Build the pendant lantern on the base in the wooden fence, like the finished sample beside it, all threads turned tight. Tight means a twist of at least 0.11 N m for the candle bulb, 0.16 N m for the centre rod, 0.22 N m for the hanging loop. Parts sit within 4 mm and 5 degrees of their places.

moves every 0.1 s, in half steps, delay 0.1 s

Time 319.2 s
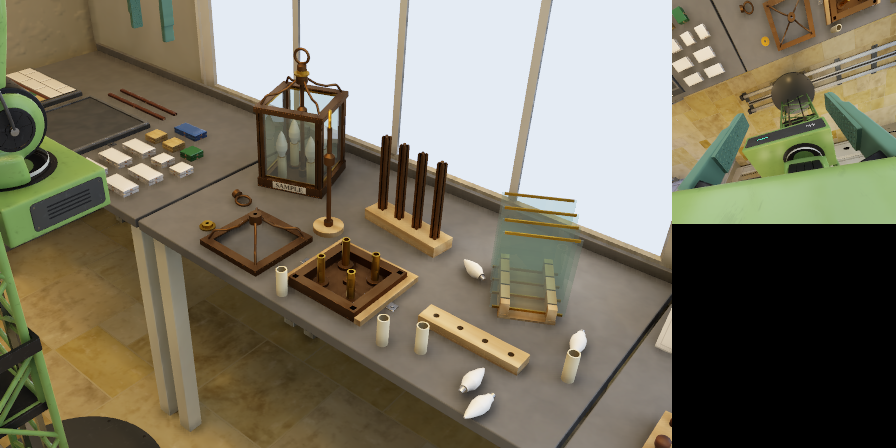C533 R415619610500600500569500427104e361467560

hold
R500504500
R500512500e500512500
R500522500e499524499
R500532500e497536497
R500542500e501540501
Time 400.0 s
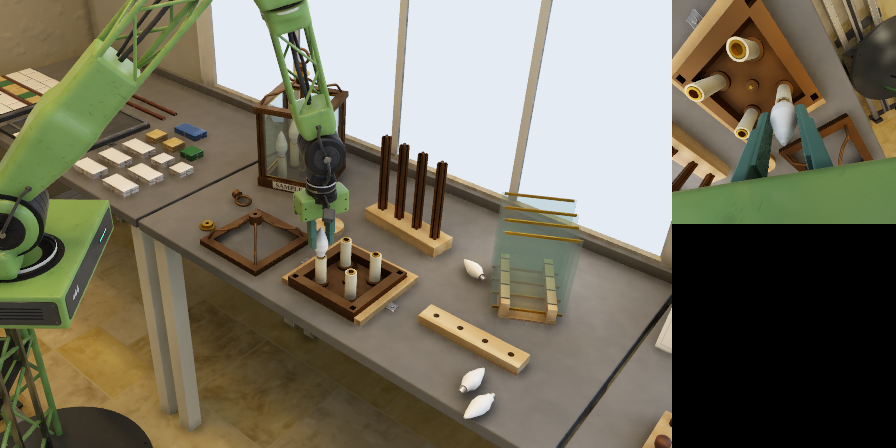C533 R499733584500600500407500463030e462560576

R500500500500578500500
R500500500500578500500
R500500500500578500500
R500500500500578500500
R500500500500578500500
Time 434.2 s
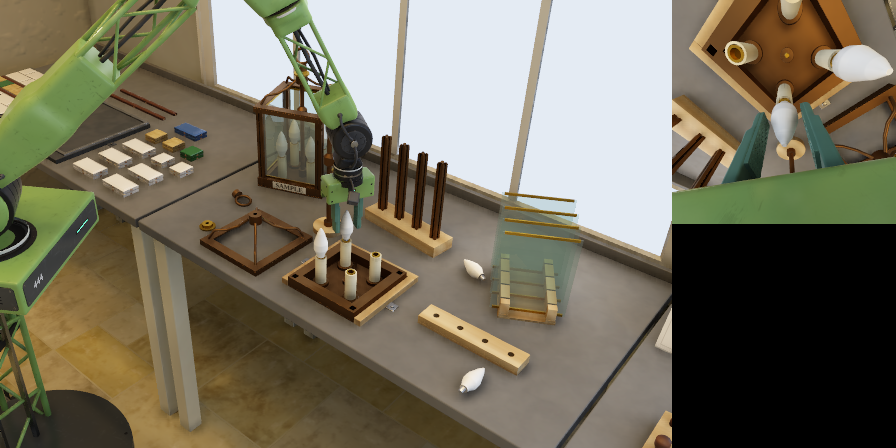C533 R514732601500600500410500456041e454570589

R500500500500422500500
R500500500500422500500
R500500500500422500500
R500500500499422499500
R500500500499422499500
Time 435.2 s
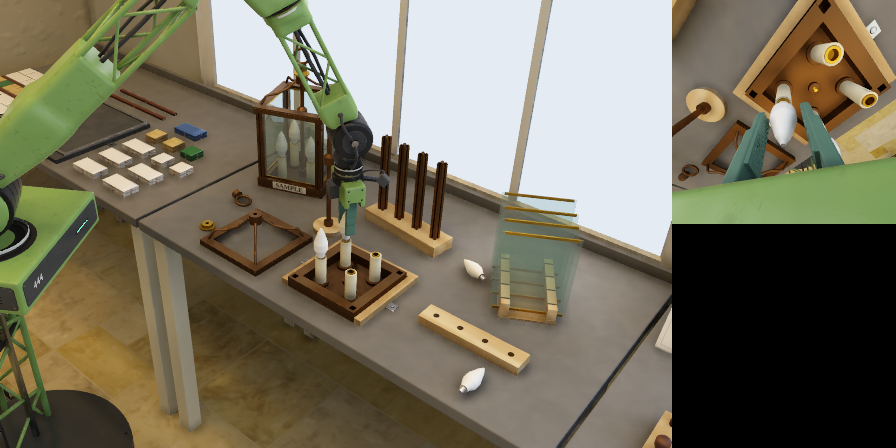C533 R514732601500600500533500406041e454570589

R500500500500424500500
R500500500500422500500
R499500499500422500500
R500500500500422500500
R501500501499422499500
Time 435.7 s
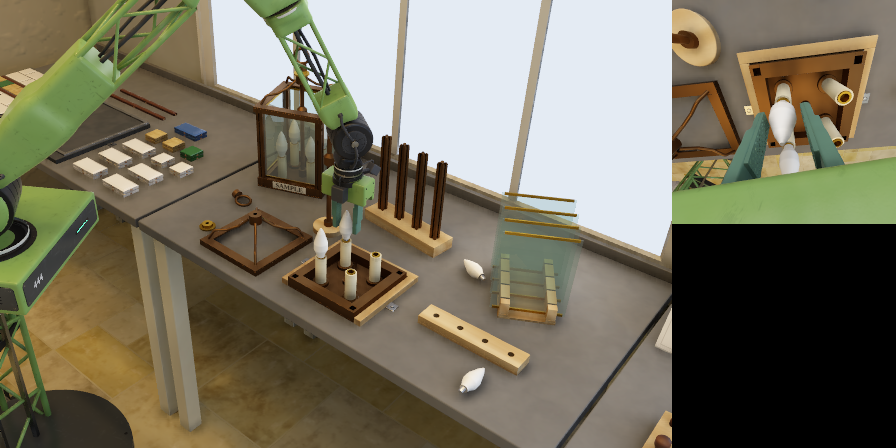C533 R514732600500600500587500451041e454570589

R500500500499422499500
R499500501500422500500
R500500500500422500500
R500500500500422500500
R500500500500422500500
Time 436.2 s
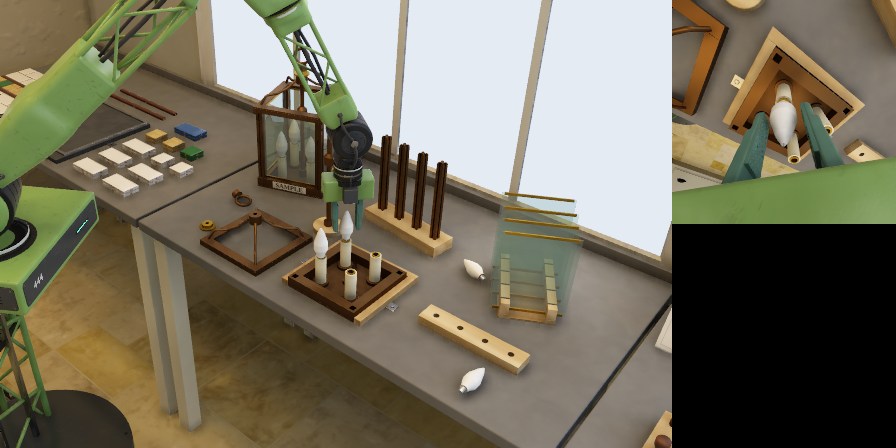C533 R514732601500600500598500522041e454570589

R500500500500428500485
R500500500500454500500
hold
R500500500500498500500
hold
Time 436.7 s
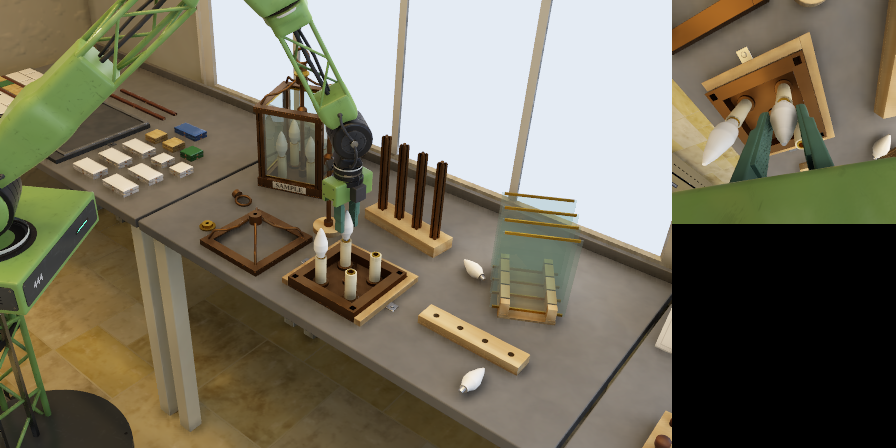C533 R514732601500600500575500566031e454570589

hold
R500500500500506500495
R500500500500532500500
R500500500500562500500
R500500500500576500500
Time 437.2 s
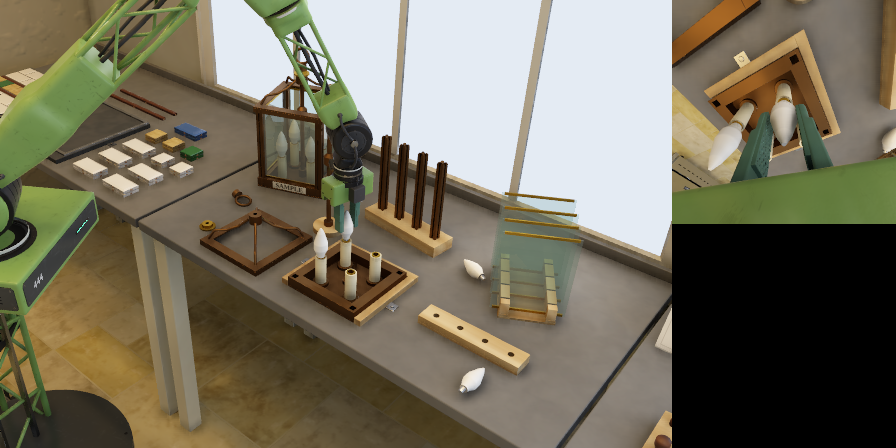C533 R514732601500600500585500553030e454570589

R500500500500578500500
R500500500500578500500
R500500500500578500500
R501500499500578500500
R501500499500578500500
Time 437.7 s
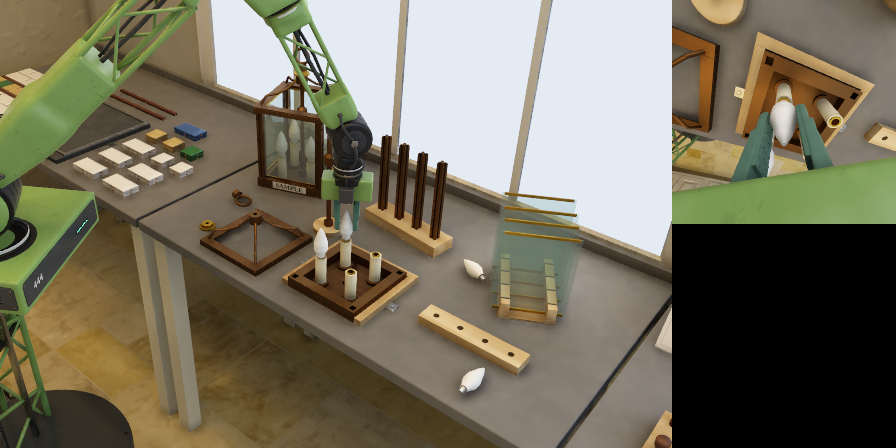C533 R514732601500600500599500483030e454570589

R501500499501578499500
R501500501501578499500
R503500500500578500500
R501500499500578500500
R501500499500578500500
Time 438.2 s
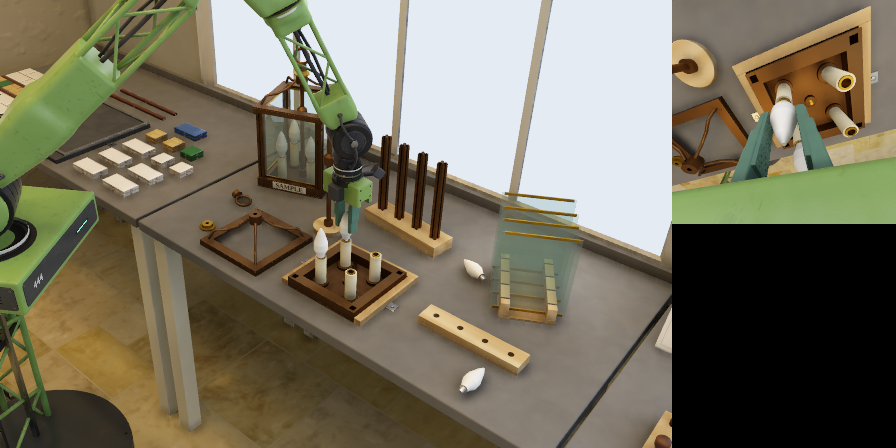C533 R514732601500600500562500422030e454570589

R503500500500578500500
R503500500501578499500
R503500500501578499500
R501500499500578500500
R501500499501578499500
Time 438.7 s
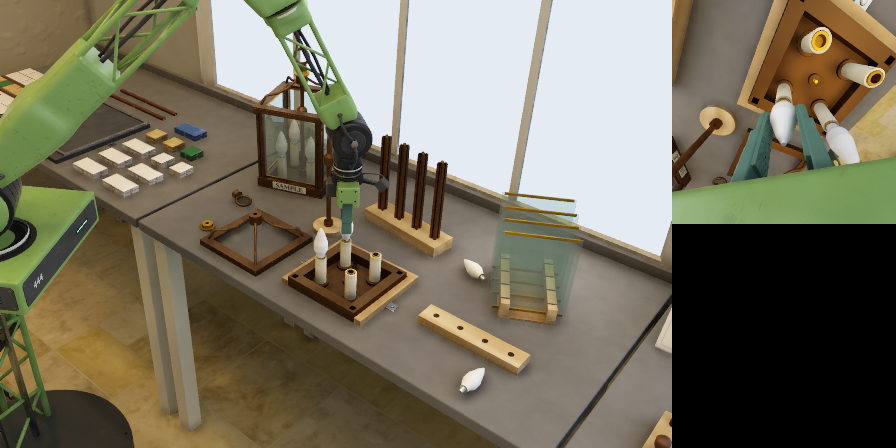C533 R514732601500600500495500400030e455570589

R501500499501578499500
R501500499500578500500
R501500499501578499500
R501500499501578499500
R501500499500578500500
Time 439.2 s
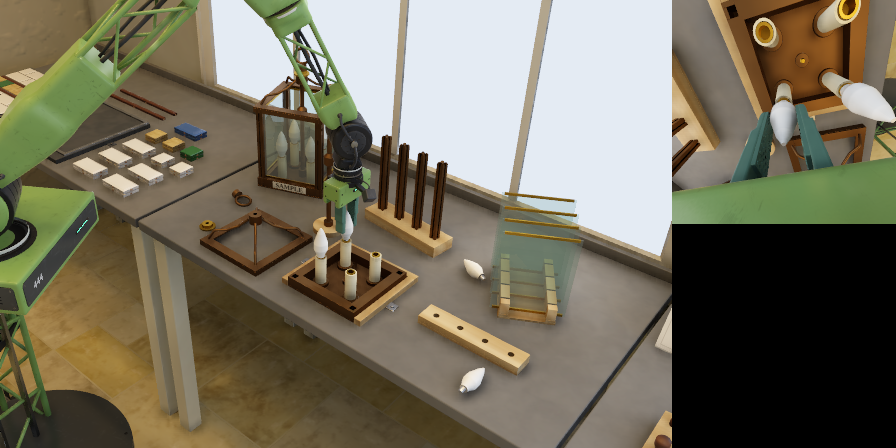C533 R514732601500600500430500429030e455570589

R501500499501580499500
R501500499501580499500
R501500499500578500500
R501500499500578500500
R501500499500578500500
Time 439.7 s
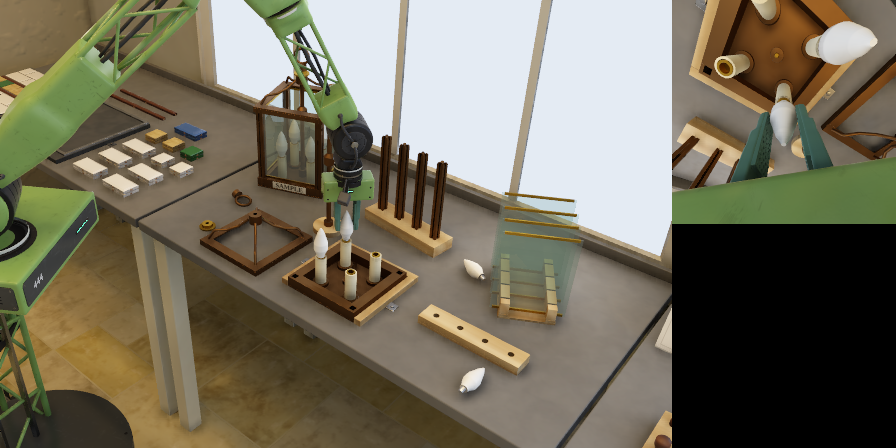C533 R514732601500600500400500494030e455570589

R501500499499578499500
R501500499500578500500
R501500499500578500500
R500500497499578499500
R501500499500578500500
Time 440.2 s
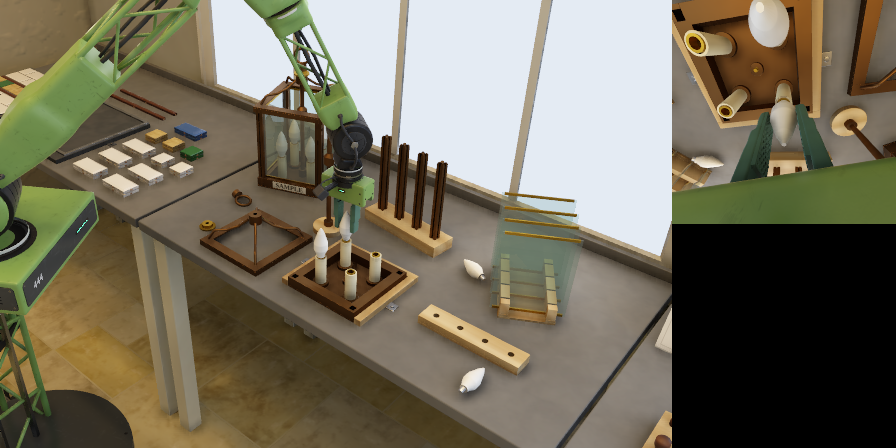C533 R514732601500600500422500562030e455571589

R501500499500572500511
R501500499500546500500
hold
hold
hold
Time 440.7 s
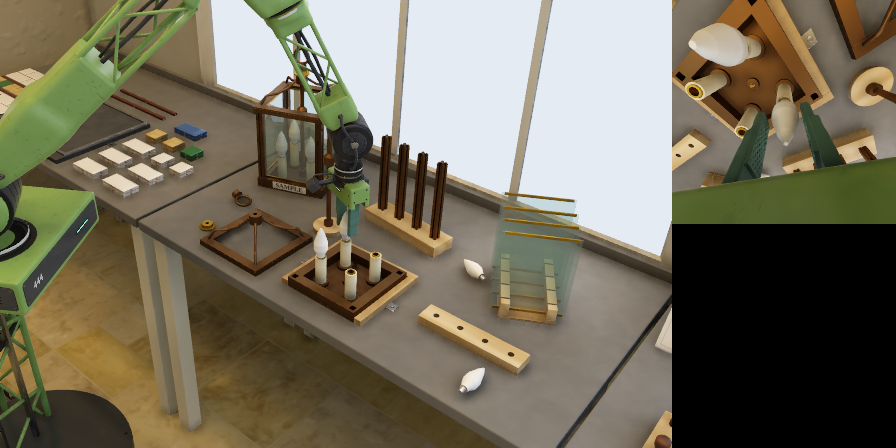C533 R514732601500600500454500589041e455571589

hold
R500500500499468499500
R500500500499436499500
R499500501500422500500
R499500499500422500500
R500500500500422500500
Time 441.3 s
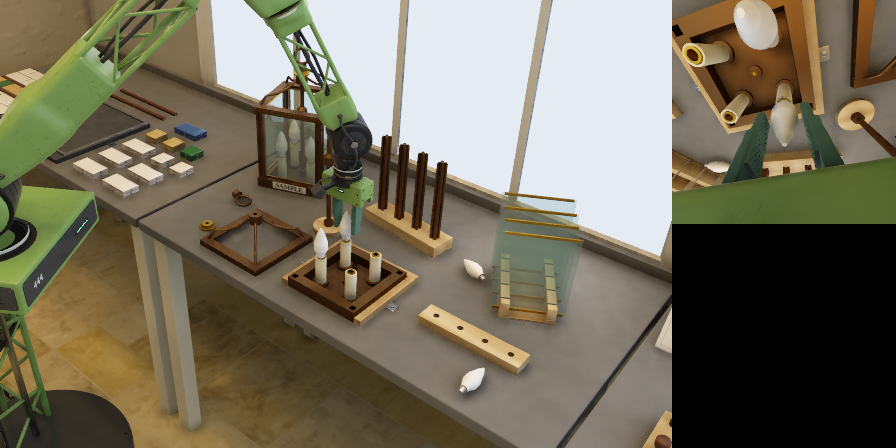C533 R514733601500600500420500560041e455570589

R500500500500422500500
R500500500500422500500
R500500500500422500500
R500500500500422500500
R500500500499422499500
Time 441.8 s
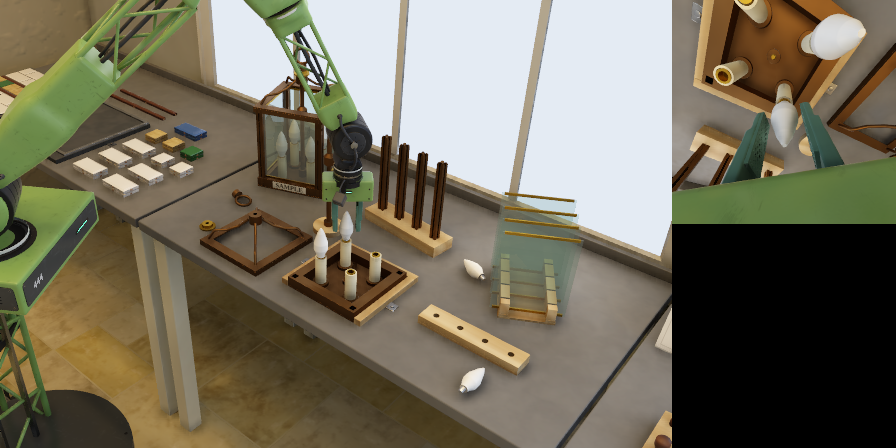C533 R514732601500600501400500492041e455570589

R500500500499422499500
R500500500499422501500
R500500500499422501500
R500500500500422500500
R500498500500422500500
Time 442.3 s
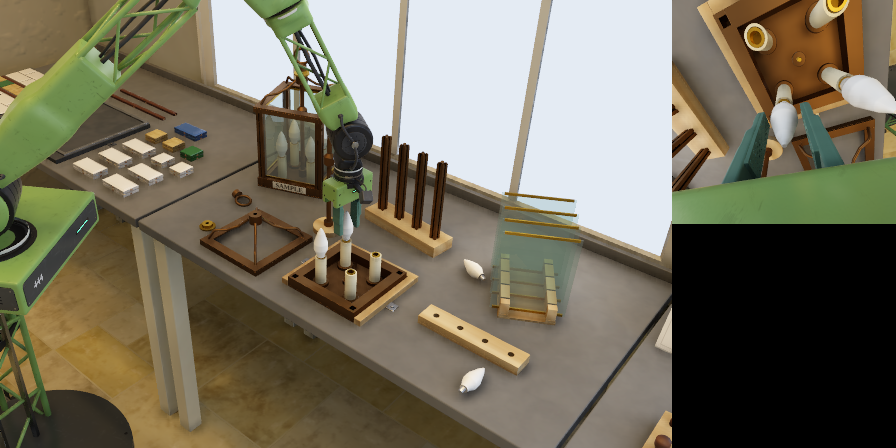C533 R514732601500600500431500427041e455571589

R500500500500422500500
R500500500500422500500
R500500500500422500500
R500500500500422500500
R500500500500422500500
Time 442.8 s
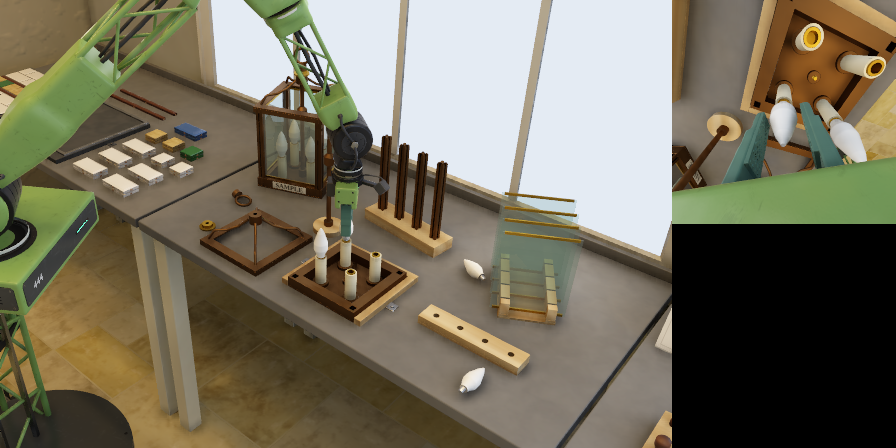C533 R514732601500600500497500400041e455570589

R500500500500422500500
R500500500500422500500
R500500500499422499500
R500500500499422499500
R500500500500422500500
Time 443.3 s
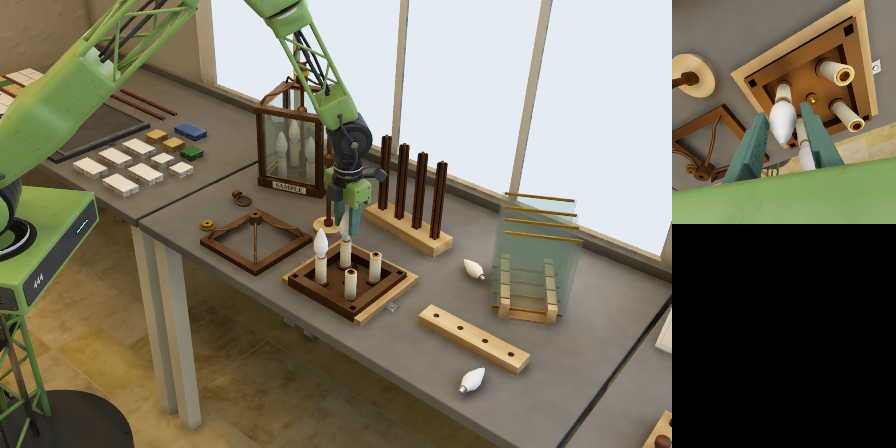C533 R514732601501600500564500424041e455570589

R500500500500422500500
R500500500500422500500
R500500500500422500500
R500500500500422500500
R500500500499422499500
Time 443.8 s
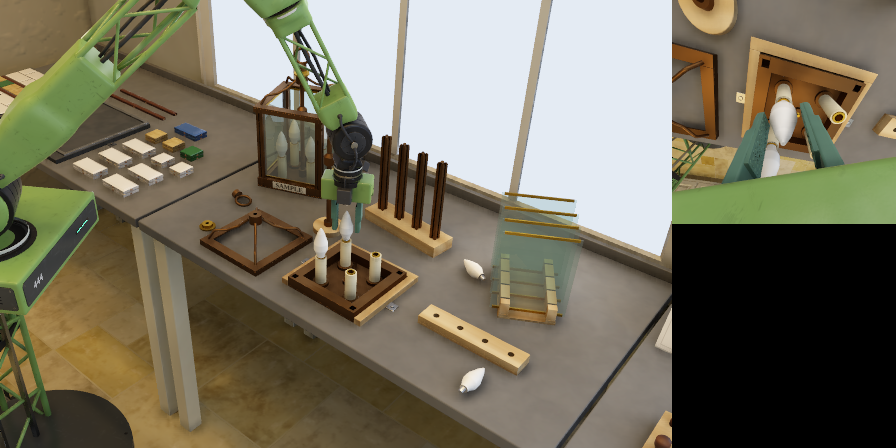C533 R514732601500600500599500486041e455570589

R500500500499422499500
R500500500500422500500
R500500500499422501500
R500500500500428500485
R500500500500454500500
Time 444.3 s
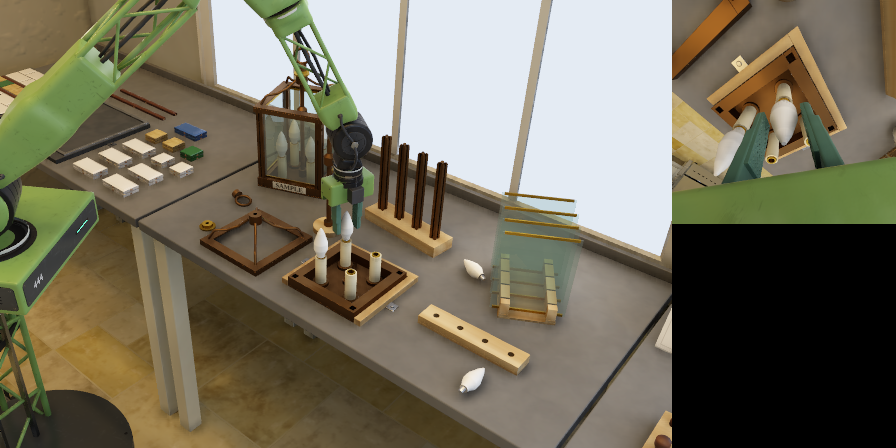C533 R514732601500600500583500555041e455570589

hold
hold
R500500500500506500500
R500500500500532500495
R500500500500562500500
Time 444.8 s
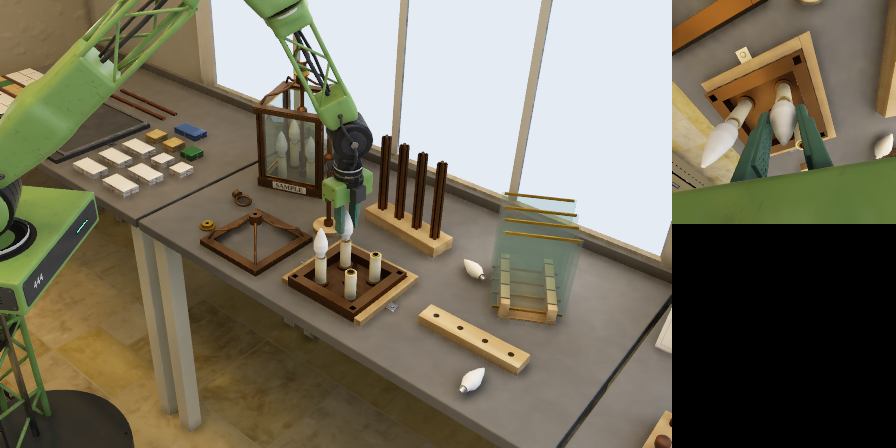C533 R514732600500600500578500563030e455570589

R500500500500576500500
R501500501500578500500
R501500501500578500500
R501500501500578500500
R501500501501578499500
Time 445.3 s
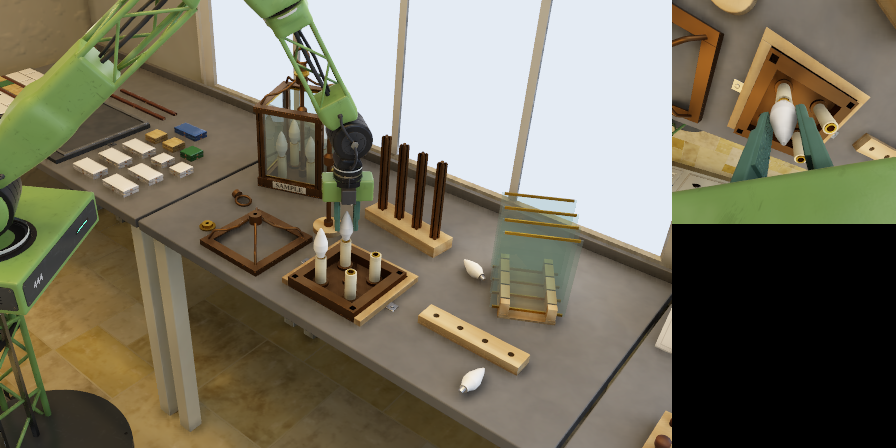C533 R514733600500600500600500498030e455571589

R501500501501578499500
R501500501500578500500
R501500501500578500500
R503500500501578499500
R503500500501578499500
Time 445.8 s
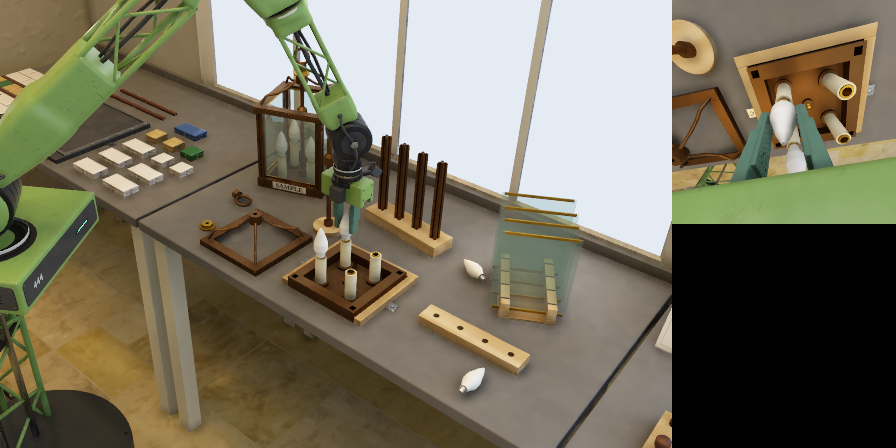C533 R514733600500600500573500432030e455571589

R504500501501578499500
R504500501501578499500
R504500501501578499500
R503500500501578499500
R503500500501578499500
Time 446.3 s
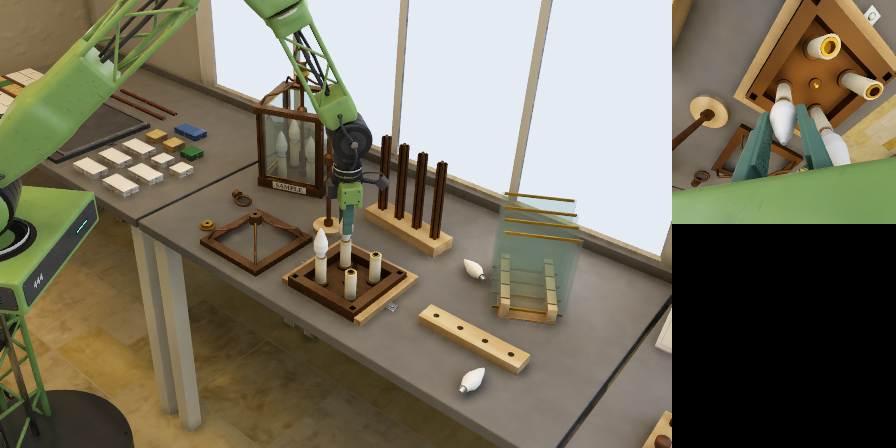C533 R514733601500600500509500400030e455571589

R503500500501578499500
R504500499501580499500
R504500499501580499500
R504500499501578499500
R504500499501578499500
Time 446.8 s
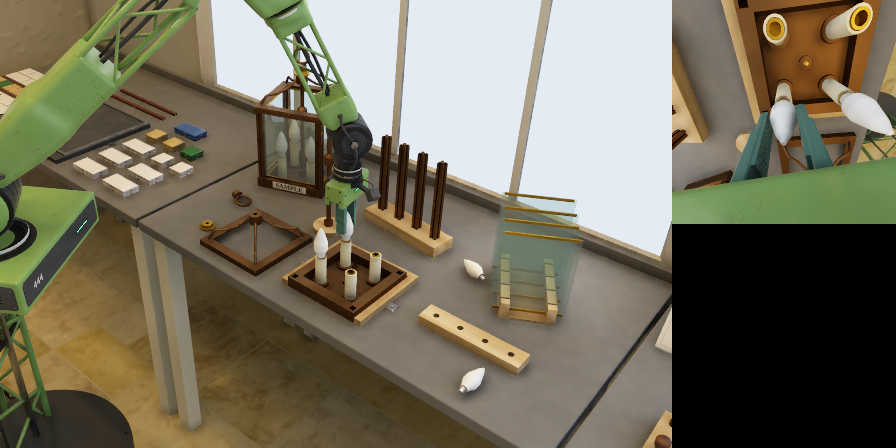C533 R514733601500600500440500420030e455571589

R503500497501578499500
R503500497501578499500
R503500497500578497500
R503500497499578499500
R503500497499578499500
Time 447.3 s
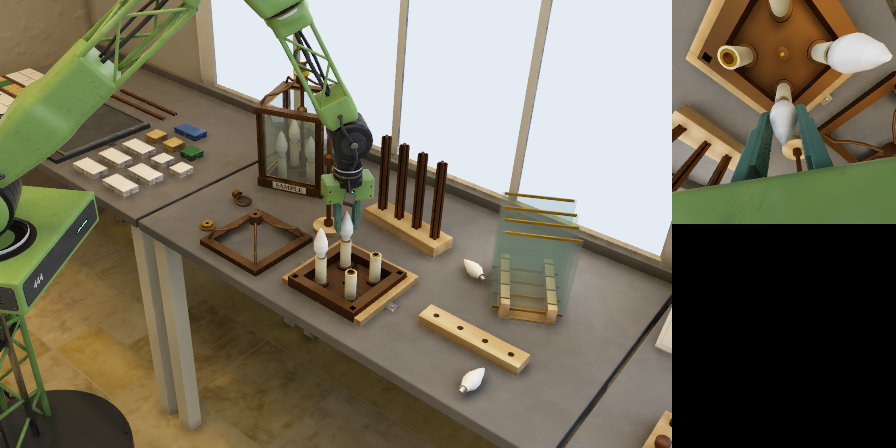C533 R514733601500600500402500480030e455571589

R501500496499578499500
R501500496500578500500
R500500497500578500500
R500500497499578499500
R500500497500578500500
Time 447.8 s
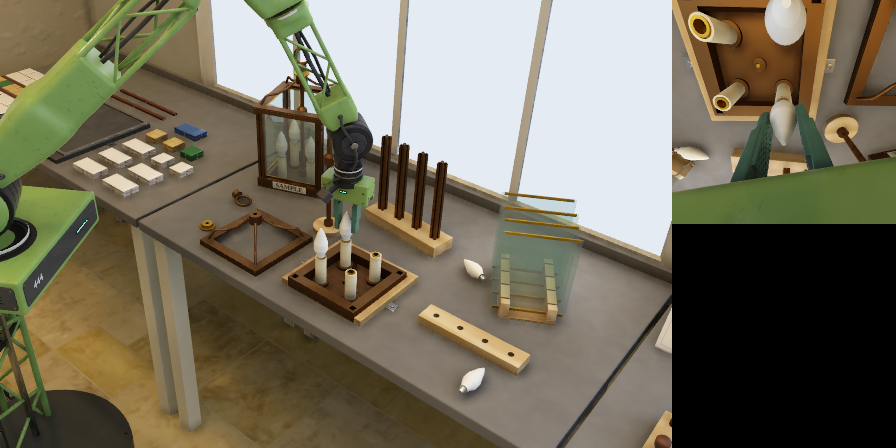C533 R514733601500600500413500550030e455571589

R500500497500578500500
R500500497500574500511
R500500497500546500500
hold
hold
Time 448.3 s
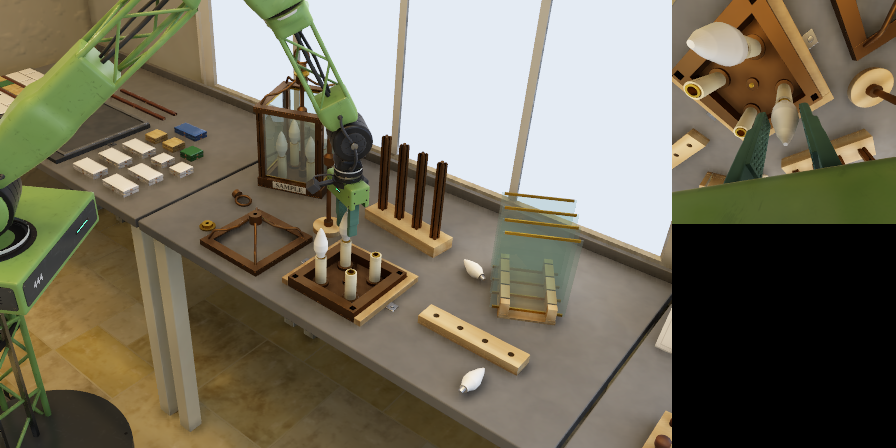C533 R514733600500600501454500589042e455571589

R500500500500500500500
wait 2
R500500500500468500500
R500500500500436500500
R500500500499422499500
R500500500499422499500
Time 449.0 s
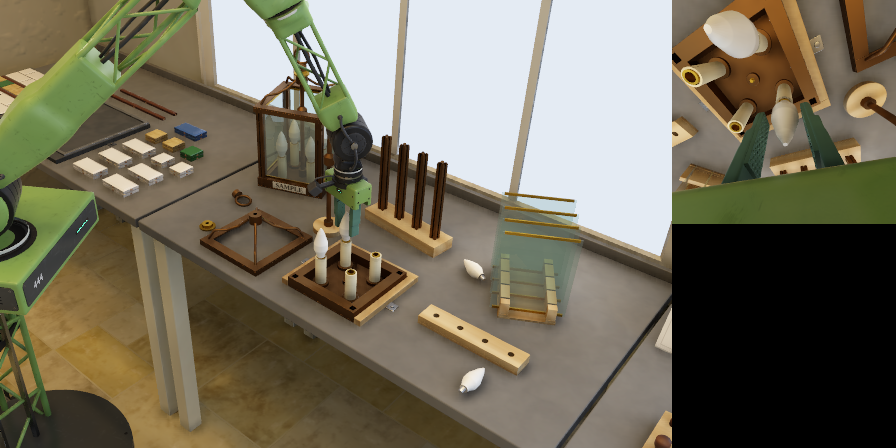C533 R514733601500600501435500576041e455571589

R499500501499422501500
R500500500499422501500
R500500500500422500500
R500500500500422500500
R500500500500422500500
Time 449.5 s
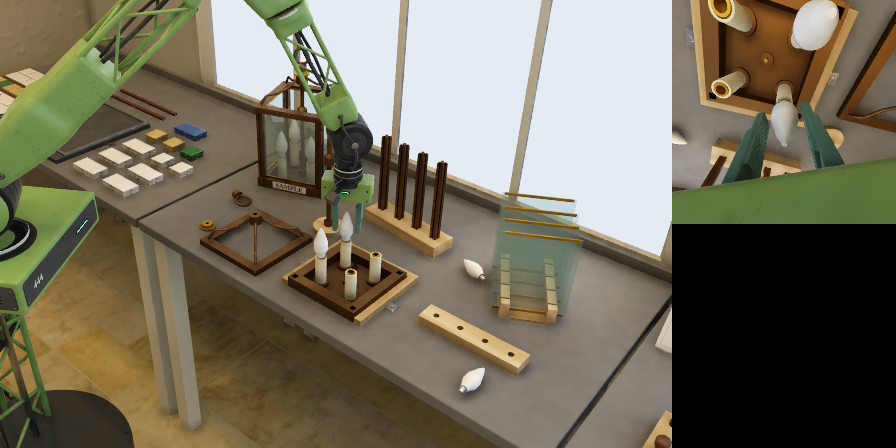C533 R514733601500600500401500513041e455571589

R500500500500422500500
R500498500500422500500
R500500500500422500500
R500500500500422500500
R500500500500422500500
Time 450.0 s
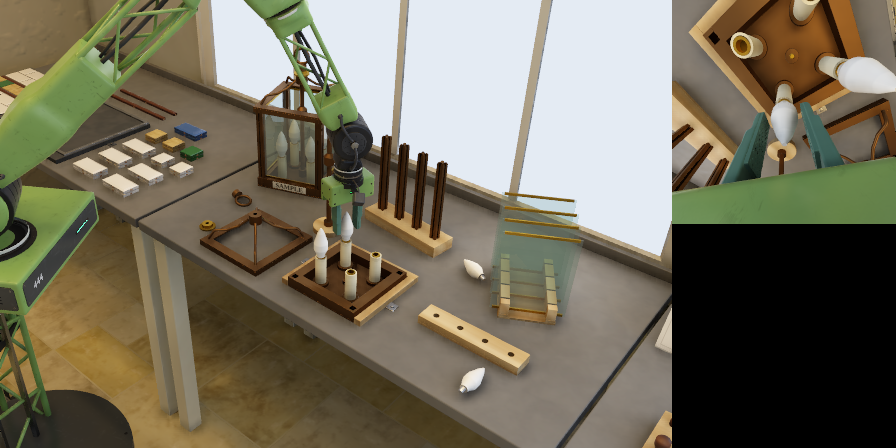C533 R514733601500600500417500444041e455571589

R500500500500422500500
R500500500500422500500
R500500500500422500500
R500500500500422500500
R500500500499422499500
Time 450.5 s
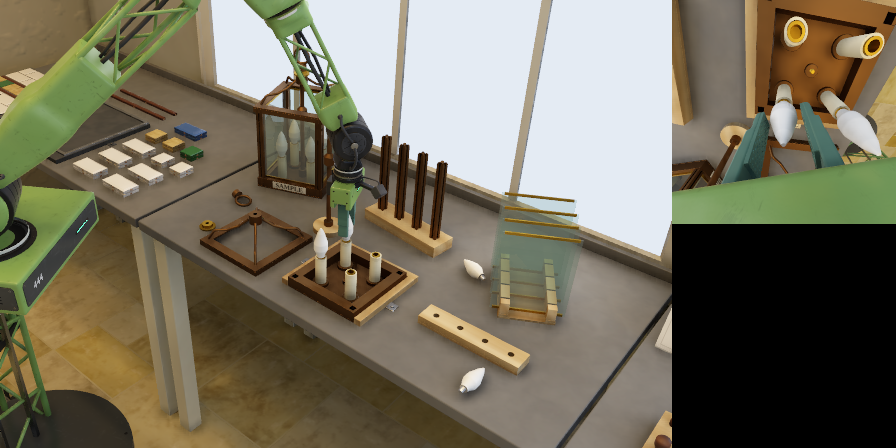C533 R514733601500600500476500403041e455571589

R500500500499422499500
R500500500500422500500
R500500500500422500500
R500500500500422500500
R500500500500422500500
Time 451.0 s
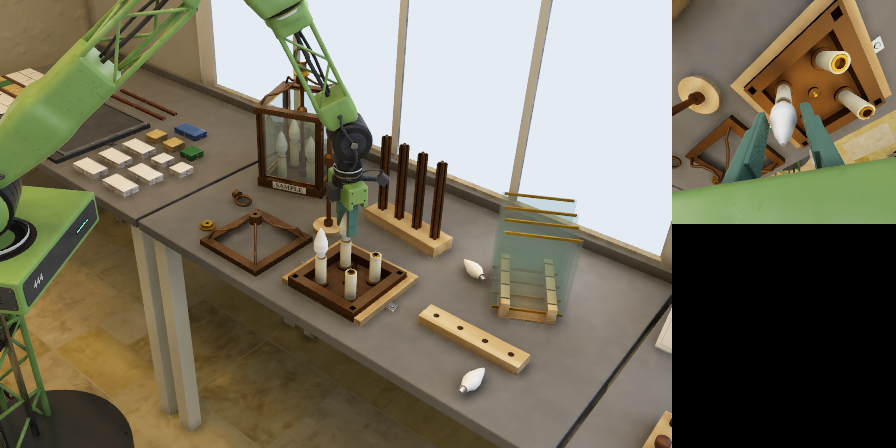C533 R514733600500600500546500411041e455571589

R500500500500422500500
R500500500500422500500
R500500500499422499500
R500500500499422499500
R500500500499422501500
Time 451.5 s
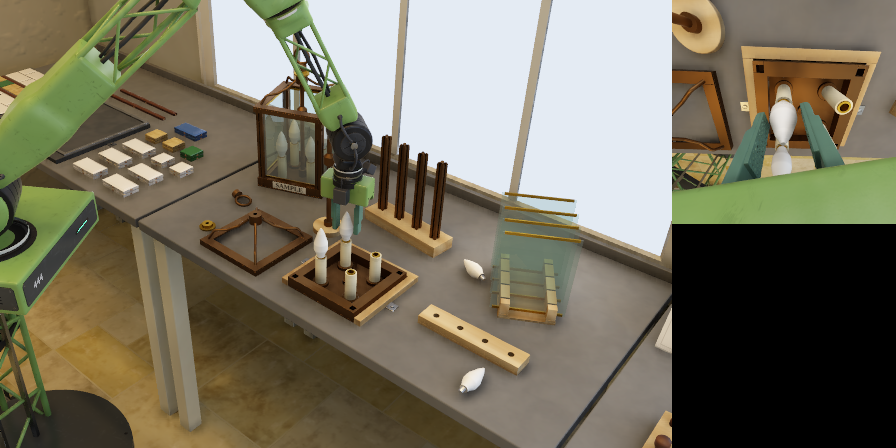C533 R514733601500600500594500465041e455571589

R500500500499422501500
R500500500500422500500
R500500500500422500500
R500500500500422500500
R500500500500428500485
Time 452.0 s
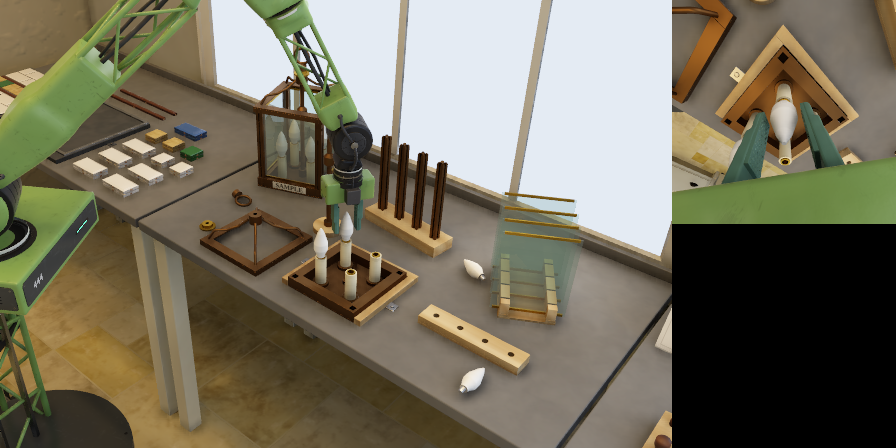C533 R514733601500600500593500536041e455571589

R500500500500454500500
hold
hold
R500500500501506499500
R500500500501534499495
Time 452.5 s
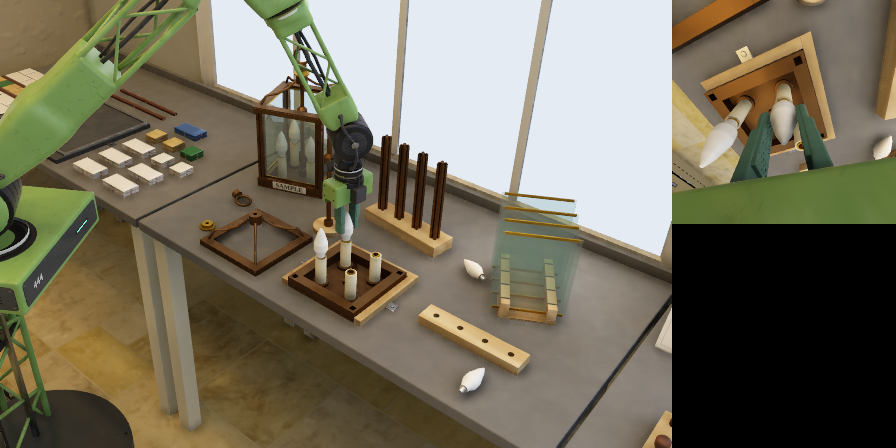C533 R514733601500600500575500566030e455571589

R500500500500562500500
R500500500500576500500
R500500500500578500500
R501500501500578500500
R501500501500578500500
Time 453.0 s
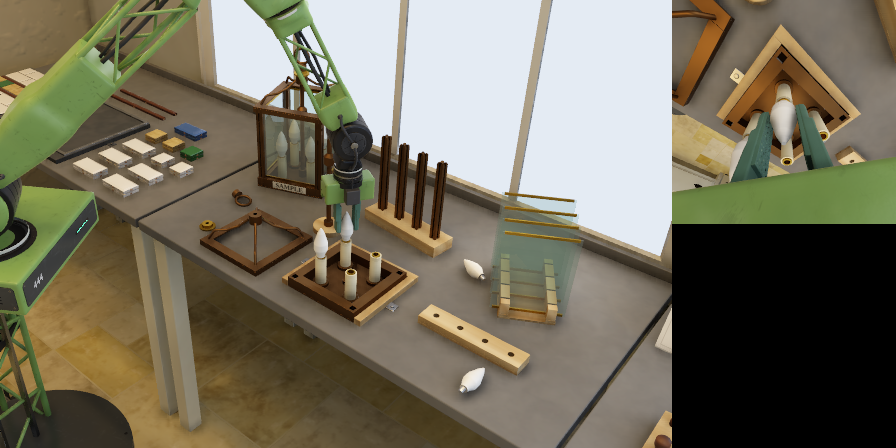C533 R514733600500600500598500519030e455571589

R501500501501578499500
R501500501501578499500
R501500501500578500500
R501500501500578500500
R501500501501578499500
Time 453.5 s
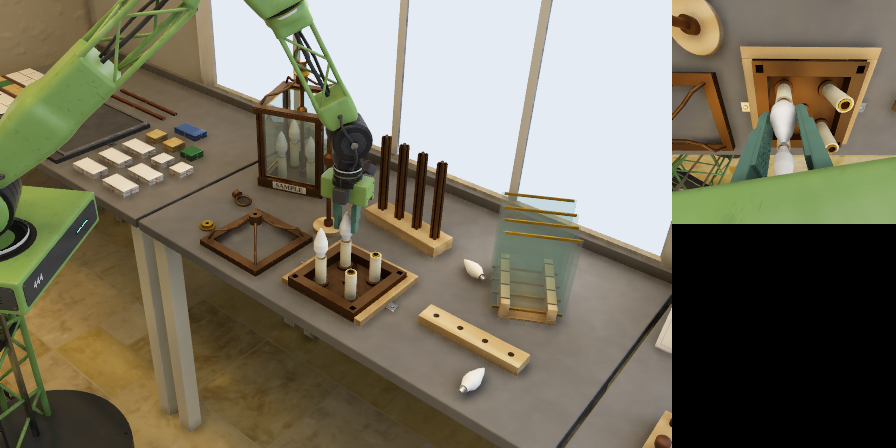C533 R514733601500600500586500449030e455571589

R503500500501578499500
R503500500500578500500
R503500500500578500500
R503500500501578499500
R503500500501578499500
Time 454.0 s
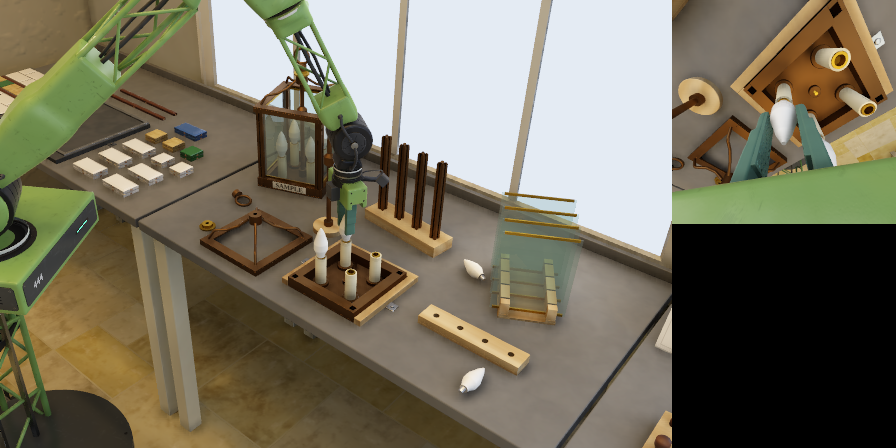C533 R514733601500600500531500405030e455571589

R503500500500578500500
R503500500501578499500
R503500500501578499500
R503500500500578500500
R503500500501580499500
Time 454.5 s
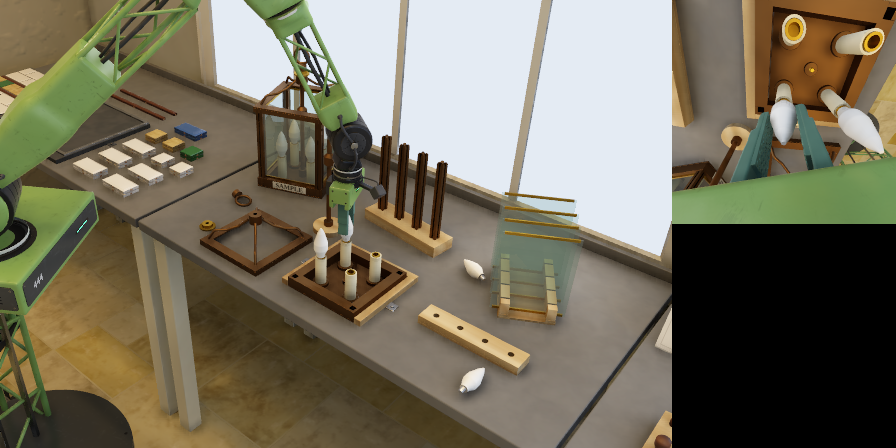C533 R514733601500600500460500409030e455571589

R501500499501580499500
R501500499500578500500
R501500499500578500500
R501500499501578499500
R501500499501578499500
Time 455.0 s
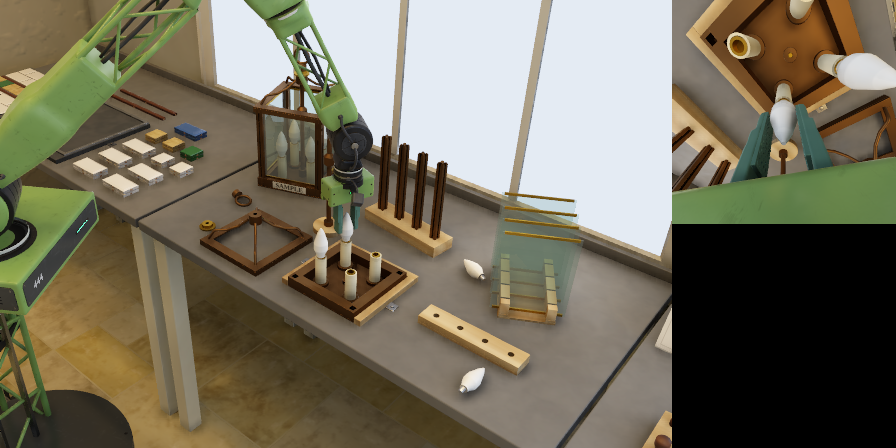C533 R514733601500600500409500459030e455571589

R501500499500578500500
R501500499499578499500
R501500499499578499500
R501500499500580500500
R501500499500582500500
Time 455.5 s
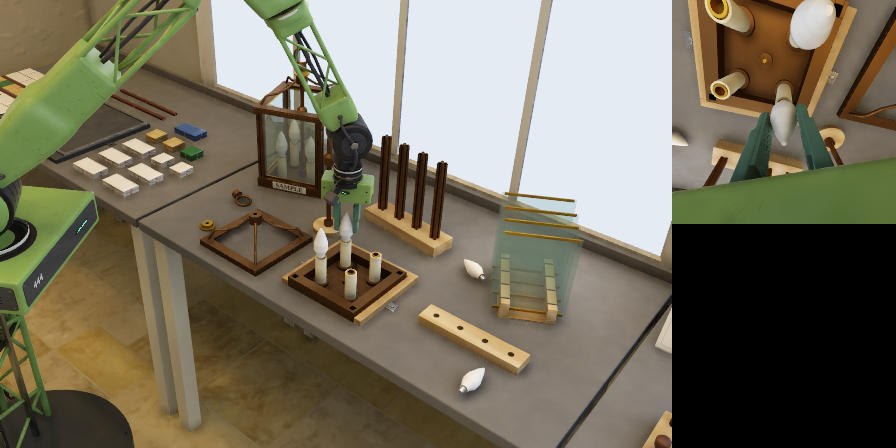C533 R514733601500600500404500529031e455571589

R501500499500582500500
R501500501500580500500
R503502500501576499500
R501502499501550499500
hold
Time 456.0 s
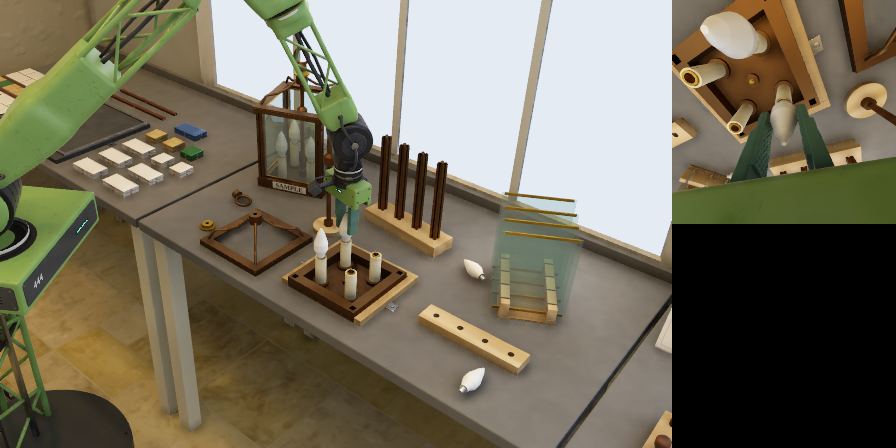C533 R514733601500600500446500584031e455571589

hold
hold
R501500499499502499512
hold
hold
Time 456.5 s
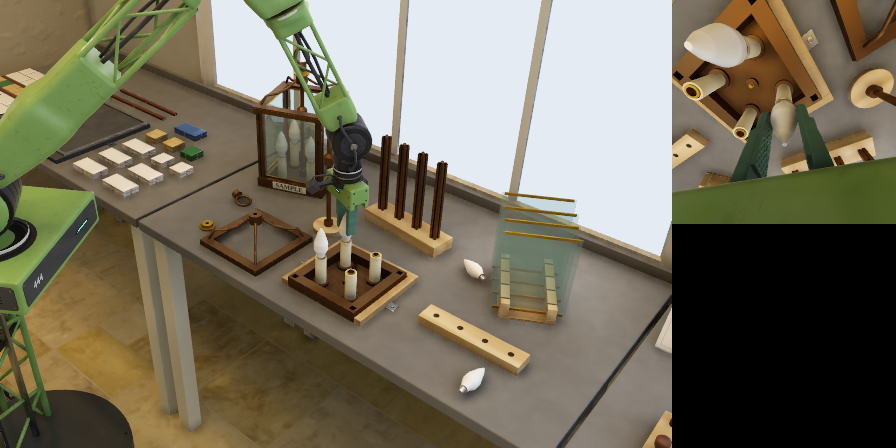C533 R514733601501600500453500588035e455571589

hold
hold
hold
R499480501
R500460500500500500506
R499438499
